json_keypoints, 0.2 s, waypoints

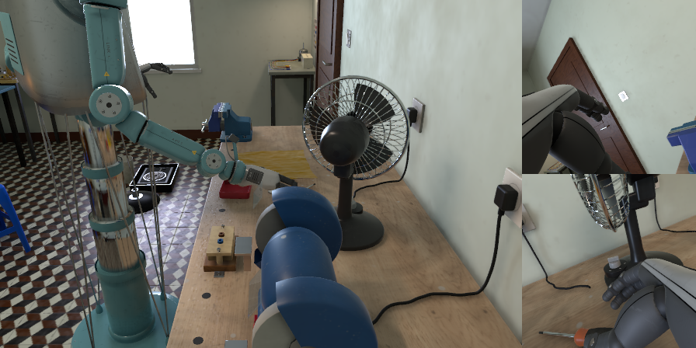R 353 -483 68, 83 18 -53, 21 -98 0, 48, tips 15 15 125, 21 79 125, 4 78 125. L 365 305 224, 71 -22 -67, -70 -10 -71, 96, tips 15 12 123, 21 -106 124, 4 -106 125. Base. Camera -335 -1312 577, 54 74 -41, 80 -60 -2
{"right": {"points": [253.5, -504.0, 131.8, 345.6, -449.5, 67.7, 359.8, -516.2, 67.8], "thumb": [15.2, 15.1, 124.6], "index": [21.2, 78.6, 125.4], "middle": [3.6, 77.9, 125.3]}, "left": {"points": [280.2, 331.4, 304.1, 325.0, 299.8, 182.7, 405.9, 310.9, 265.0], "thumb": [15.2, 11.9, 123.1], "index": [21.2, -105.6, 124.3], "middle": [4.1, -106.2, 125.3]}, "base": [0.0, 0.0, 0.000]}

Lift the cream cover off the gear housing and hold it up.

{"right": {"points": [212.1, -482.5, 171.1, 300.9, -414.0, 106.9, 321.4, -507.7, 106.9], "thumb": [15.2, 1.6, 124.6], "index": [21.2, 92.2, 125.4], "middle": [3.6, 91.6, 125.3]}, "left": {"points": [277.4, 330.3, 319.7, 322.3, 298.7, 198.2, 403.2, 309.8, 280.6]}, "base": [0.3, 0.5, 0.000]}
